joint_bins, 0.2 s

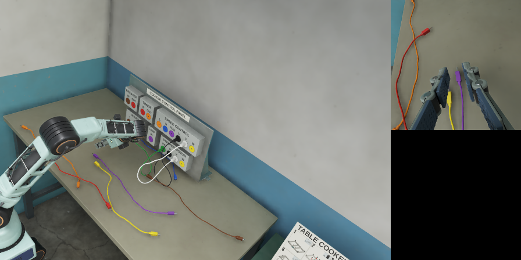R joints 36 31 37 92 29 72 -109, 520 115 101, -7 71 -70, 99 10 1, 26. Torso joints 150. Base. Camera -175 -845 1072, 68 47 -57, 66 -72 20

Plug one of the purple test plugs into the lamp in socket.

127 127 129 130 128 127 128 49 128 128 128 128
